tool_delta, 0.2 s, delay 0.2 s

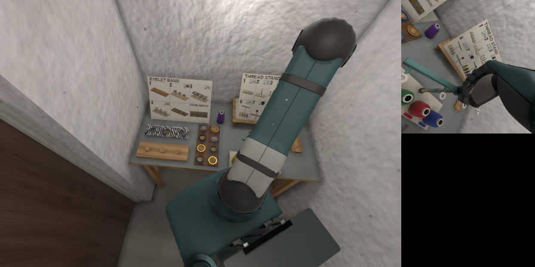R 336 767 473, 32 94 -11, 11 8 99, 20, tips 15 28 124, 21 64 125, 4 62 125. Base. Camera 1073, 0 86 52, 100 0 0

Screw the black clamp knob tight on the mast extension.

R498500500501530543484t504523492i500486496m500491497 B500500500
